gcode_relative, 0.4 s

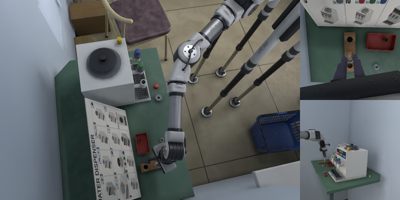R 760 495 97, 20 2 -98, 16 -99 1, 17. Base. Camera 868 558 1121, -15 -32 -94, -95 30 5

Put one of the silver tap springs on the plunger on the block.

G91 G1 X0.1 Y1.8 Z0.0 A0.0 B0.0 C0.0 S9.0
